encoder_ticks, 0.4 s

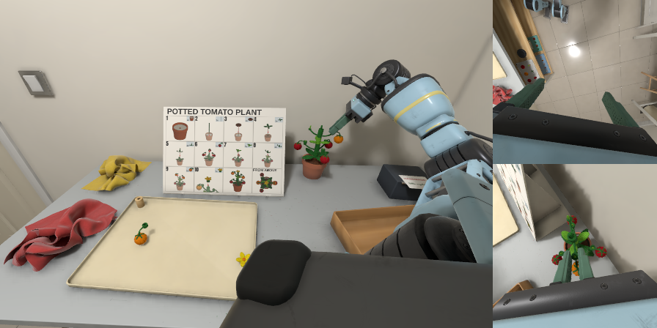R joints 138 113 -75 69 -82 96 -49, 239 -788 199, 54 6 -84, 11 -99 0, 13. L joints 19 138 38 90 139 -104 28, 412 341 411, 0 0 -100, 0 100 0, 110. Torso joints 360. Base. Head -60 32. Camera 174 -76 464, 42 -74 -53, -87 -50 0
3613,3339,1198,2832,1114,3135,1490,13,2268,3619,2478,3076,3629,864,2371,110,360,0,0,2048,1365,2411

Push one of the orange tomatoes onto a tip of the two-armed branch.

3607,3334,1201,2829,1110,3140,1494,0,2268,3621,2479,3075,3630,863,2371,110,360,0,0,2048,1365,2411
